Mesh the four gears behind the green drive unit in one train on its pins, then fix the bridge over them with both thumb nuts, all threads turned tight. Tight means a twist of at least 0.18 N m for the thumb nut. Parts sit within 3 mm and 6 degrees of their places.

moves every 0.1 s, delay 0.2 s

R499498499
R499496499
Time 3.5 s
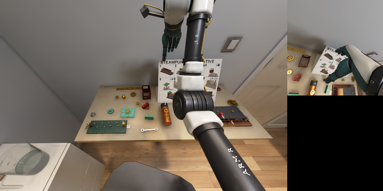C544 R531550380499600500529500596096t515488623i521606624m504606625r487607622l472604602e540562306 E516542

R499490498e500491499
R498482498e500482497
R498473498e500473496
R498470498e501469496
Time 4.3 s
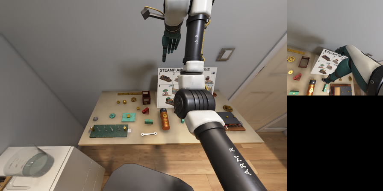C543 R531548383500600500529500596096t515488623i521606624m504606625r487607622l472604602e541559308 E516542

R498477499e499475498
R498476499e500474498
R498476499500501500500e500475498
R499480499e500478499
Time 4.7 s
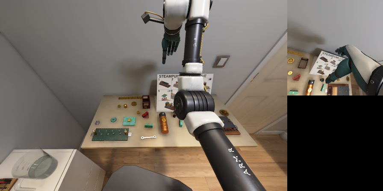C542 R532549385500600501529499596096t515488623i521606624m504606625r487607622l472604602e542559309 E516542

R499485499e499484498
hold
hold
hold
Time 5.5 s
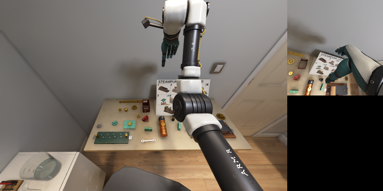C541 R532552386500600500530500595096t515488623i521606624m504606625r487607622l472604602e541561309 E516542

Ri498500500m500488501r500494501l500499500
Ri496500500m500457488r500467498l502482507
Ri495500500m502442464r502438474l505451500
Rm502456455r502445453l507438474
Ri498500500m502480465r503469452l505456455
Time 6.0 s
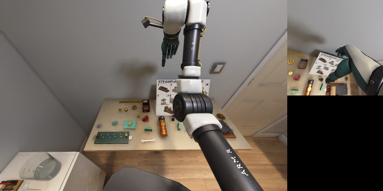C541 R532552386500600500530500595088t515488623i518605624m504576621r487585622l473594607e541561309 E516542

Rl503484459
Rm500498493r500499491l500499479
Rm500500495r500500498
Rr501500498l501500498 B500498501
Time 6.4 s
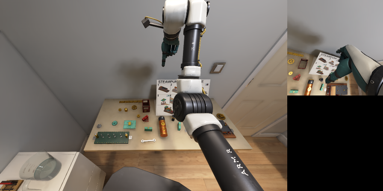C541 R532552386500600500530500595072t515488623i516605624m506544578r490539571l478539564e541561309 E516542

B502490502
Rr500500498 B505478505
Rr500500498 B507466508
B509455510
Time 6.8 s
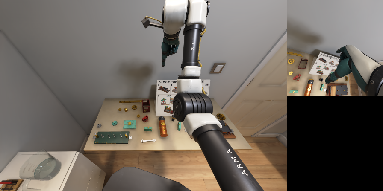C541 R533552386501600500530499595072t515488623i516605624m506544574r491539569l479539560e545561309 E516542

Rr500500498 B511447511
B513442513
Rr500501499 B513439514
B513438514
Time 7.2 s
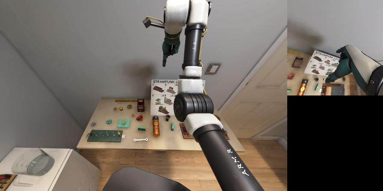C541 R533552386500600500530500595072t515488623i516605624m506544574r490540567l479539560e546561309 E516542

B513440513
B512444513
B510451511
B508460509
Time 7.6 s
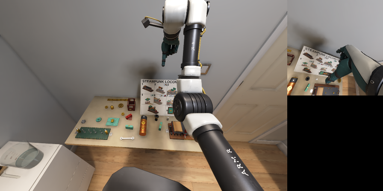C541 R532552386500600500530500595072t515488623i516605624m506544574r490540566l479539560e543561309 E516542

B506471506
B504483504
hold
hold
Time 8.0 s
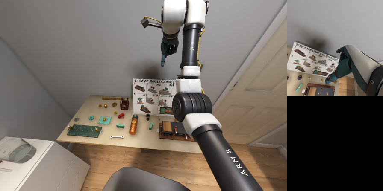C541 R531552386500600500530500595072t515488623i516605624m506544574r490540566l479539560e539561309 E516542

hold
hold
hold
hold
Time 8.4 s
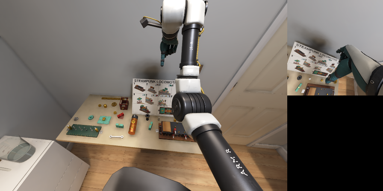C541 R532552386501600500530499596072t515488623i516605624m506544574r490540566l479539560e542561309 E516542

hold
R498498499
hold
hold
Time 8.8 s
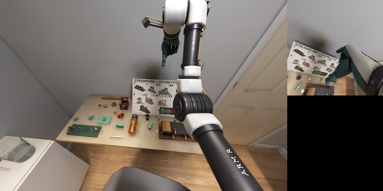C541 R532552386500600500530500595072t515488623i516605624m506544574r490540566l479539560e541561309 E516542

hold
hold
R501500500500501500500
R503501501501503501500
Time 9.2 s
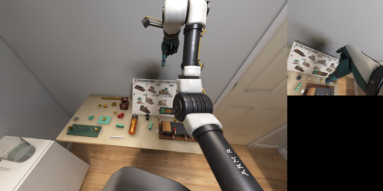C541 R532552386500600500530500595072t515488623i516605624m506544574r490540566l479539560e542561309 E516542

R506504503502505501500
R510506505503508501500
R514509507504511501500
R518511509505513502500
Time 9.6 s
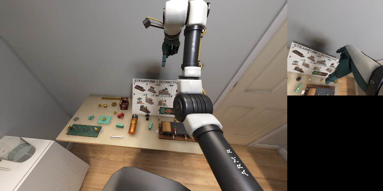C541 R534553387499600502534498594072t515488623i516605624m506544574r490540566l479539560e542563309 E516542

R522513510506515503500
R526515511508518503500
R530517511509520502500
R534519510510522502500
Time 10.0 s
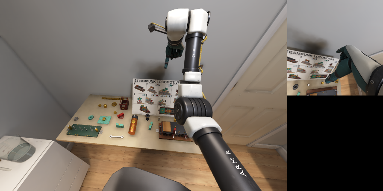C541 R542558391497600509551494586072t515488623i516605624m506544574r490540566l479539560e544568308 E516542

R538521509511523502500
R542523508513524501500
R545523506514525500500
R549523502516526499500
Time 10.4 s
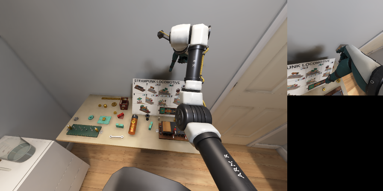C541 R556566396499597524574485565072t515488623i516606624m506544574r490540566l479539560e547577306 E516542

R551523498518526498500
R553523494520526497500
R554522490521525496500
R554520486522524494500
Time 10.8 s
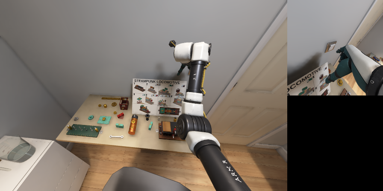C541 R577576398511589543591473531072t515488623i516606624m506544574r490540566l479539560e550589301 E516542

R553517482523522492500
R550513478524520490500
R548509474526518487500
R542503472526514485500
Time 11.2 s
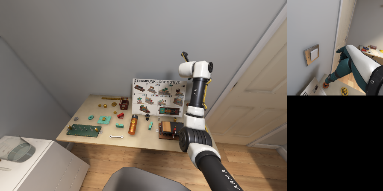C541 R599583393535572561592462492072t515488623i516606624m506544574r490540566l479539560e553602293 E516542

R537497472527509483500
R530490473527504481500
R522484476526499480500
R513479480524494479500
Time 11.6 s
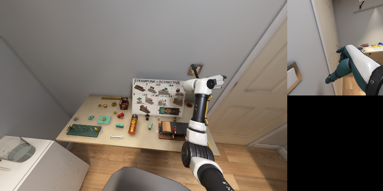C541 R617583383557538573580452463072t515488623i516606624m506544574r490540566l479539560e556614282 E516542

R504476485522489478500
R496476490519484477500
R489478496515479478500
R482482501510475480500
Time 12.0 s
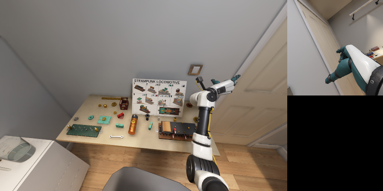C541 R621574376554497584569444454072t515488623i516606624m506544574r490540566l479539560e560621273 E516542

R478488504504472483500
R475496506499471485500
R475504507495471488500
R476513508490472491500e514503488
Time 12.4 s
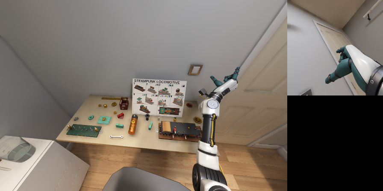C541 R614568378519477595566431470072t515488623i516606624m506544574r490540566l479539560e565623267 E516542

R479521507485474494500e515502488
R483527504482477497500
R488532501479480500500
R492535499477483502500
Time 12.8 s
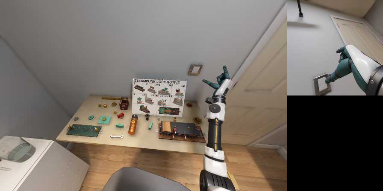C541 R604575381481492598562422506072t515488623i516606624m506544574r490540566l479539560e570624262 E516542

R497537497475486503500
R501540494474490505500
R505540491474494506500
R509538488475497507500
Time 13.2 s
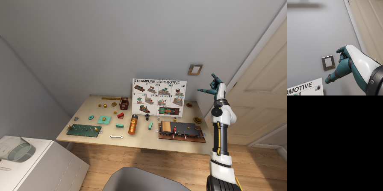C541 R601591381460521589559432543072t515488623i516606624m506544574r490540566l479539560e575624258 E516542

R512535486475500507500
R514534484476503507500
R515531483478505507500
R516528482480507507500
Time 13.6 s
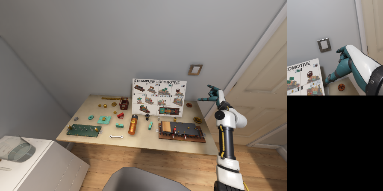C541 R605607376454545577564456564072t515488623i516606624m506544574r490540566l479539560e579624254 E516542

R516524482482508506500
R515521482483509505500
R515518483485508504500
R513515484487508504500
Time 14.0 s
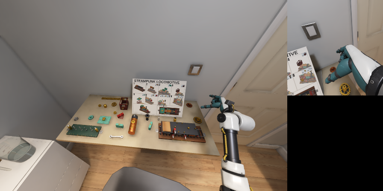C541 R611619368456560567573480566072t515488623i516606624m506544574r490540566l479539560e582624251 E516542

R512512486490508503500
R510509488492507503500
R508506490493505502500
R505504492495504501500
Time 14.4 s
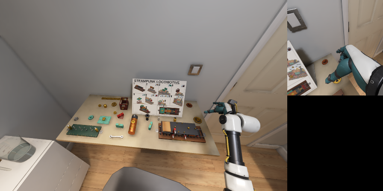C541 R617626362459568561580495559072t515488623i516606624m506544574r490540566l479539560e583624250 E516542

R502502495497503500500
R500500497
hold
hold
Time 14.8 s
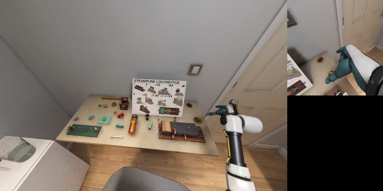C541 R620628360461571559584500555072t515488623i516606624m506544574r490540566l479539560e583624249 E516542

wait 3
R498497499
R498496499
hold
R498498500
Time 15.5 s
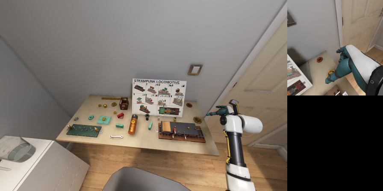C541 R619628359461571559584500555072t515488623i516606624m506544574r490540566l479539560e584624249 E516542

R498498500
hold
E492501
E469504
E436508
E403512
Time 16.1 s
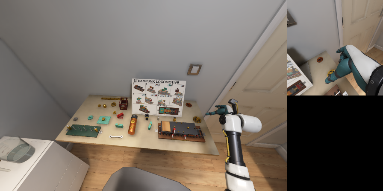C542 R615628363459571558582500558072t515488623i516606624m506544574r490540566l479539560e583624252 E514542

E378515
E367516
E373515
E396512
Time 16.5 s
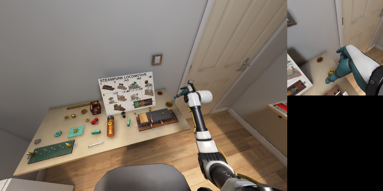C545 R547627401438571534548500588072t515488623i516606624m506544574r490540566l479539560e567623287 E488545

E430508
hold
hold
hold
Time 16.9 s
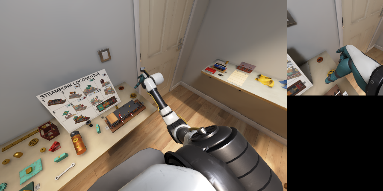C547 R485626406430571510513500599072t515488623i516606624m506544574r490540566l479539560e545622307 E467548

hold
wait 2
R499503499t500502501i500498501
R499508498t500512501i500489501
R499511498i500489501
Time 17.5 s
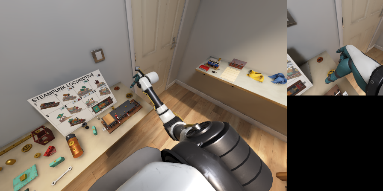C547 R482626406430571508511500599072t515488623i516605624m506544574r490540566l479539560e543622308 E466548

R499511498t500513501i500487501
R498510499500499500500i499488500
R498510498t500506499i500487500
R498510498t500509500i500489500
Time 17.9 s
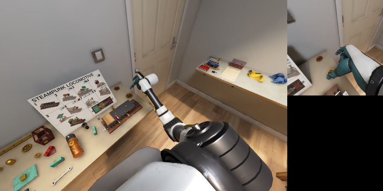C547 R481631406430571508511500599051t515502625i516591626m506544574r490540566l479539560e543623306 E466548

R499511498t500510500i500488500
R499511499t500509500i500488500
R499511499t500508500i500495500
R498510498t500509500i500495500
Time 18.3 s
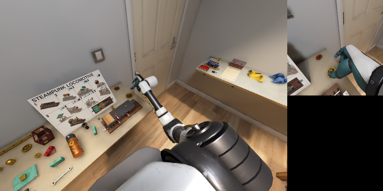C547 R481636406430571507510500599033t515512625i515576626m506544574r490540566l479539560e542624305 E466548

R498510498500500500500t500510500
R499510498t501506499i501489498r500500499l500501499
R499510499t500504500i500499500r499500500
R499510499
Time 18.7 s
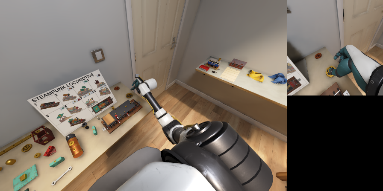C547 R480640405430571507510500599022t515521625i515570626m506544574r490540566l479539560e542625304 E466548

R499511498
R499511498
R499511498
R499510499
